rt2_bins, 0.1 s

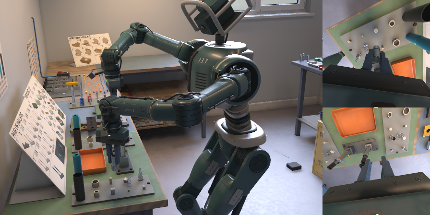R 469 -93 1012, 0 0 -100, 6 -100 0, 29. L 507 211 901, 0 0 -100, 82 -57 0, 18. Base. Camera 581 1391 1498, -20 -92 -33, -98 22 -3

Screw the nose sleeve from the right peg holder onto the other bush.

0 130 115 118 128 128 132 189 124 116 141 128 127 140 255 128 128 128
